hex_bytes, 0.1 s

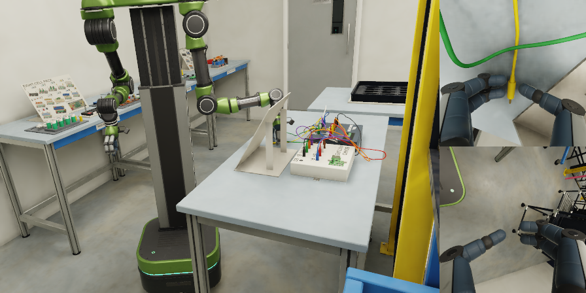R -549 598 1513, 2 84 -55, 3 -55 -84, 20, tips 0 -19 129, 12 18 130, -12 18 131. L 243 645 1641, -5 100 3, 5 3 -100, 18, tips 0 17 128, 12 -18 130, -12 -18 131. Base. Camera 1505, -3 36 93, 100 7 0

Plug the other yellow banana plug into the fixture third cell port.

800800800800800800D68800800800800800800800800800800800800800800800D6F800813806800800800800800800800800800
